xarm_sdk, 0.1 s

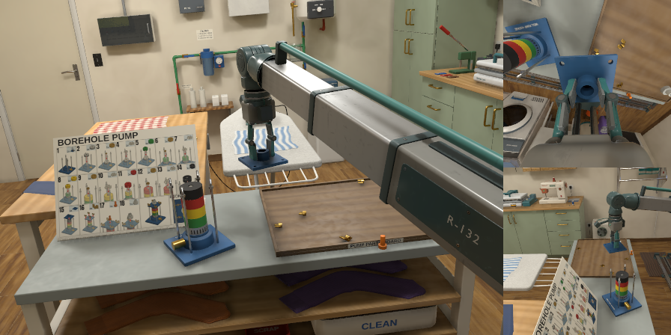R 835 267 235, 0 0 -100, 32 -95 0, 35. Camera -205 356 581, 94 -5 -35, -9 -99 -8
arm.set_servo_cartesian([834.6, 266.7, 235.4, 179.8, 0.0, 19.0])
arm.set_gripper_position(312)

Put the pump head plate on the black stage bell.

arm.set_servo_cartesian([824.9, 334.1, 249.4, 180.3, -0.1, 22.0])
arm.set_gripper_position(226)
